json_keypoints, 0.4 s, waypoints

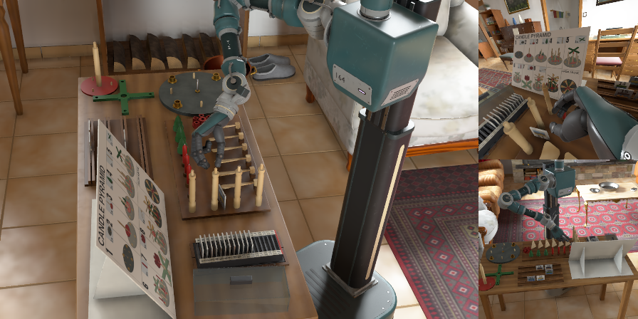R 402 -155 112, 25 64 -73, 95 -30 6, 15, tips 15 32 124, 24 62 125, 6 62 125, -10 40 66, -21 39 59. Base. Camera 1134 878 1155, -48 -61 -63, -81 59 5
{"arm": {"points": [372.1, -232.5, 199.5, 385.3, -150.1, 111.5, 418.6, -160.8, 113.5], "thumb": [15.1, 31.6, 124.4], "index": [23.9, 61.6, 125.0], "middle": [6.5, 61.7, 125.4], "ring": [-9.6, 39.9, 65.8], "little": [-21.0, 39.1, 59.4]}, "base": [0.0, 0.0, 0.000]}

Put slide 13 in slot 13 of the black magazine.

{"arm": {"points": [361.2, -216.9, 164.1, 373.5, -134.8, 75.6, 407.6, -145.5, 77.6], "thumb": [15.1, 31.5, 124.5], "middle": [6.4, 61.8, 125.4], "ring": [-9.7, 39.9, 65.8], "little": [-20.8, 39.1, 59.4]}, "base": [0.0, -0.1, 0.000]}
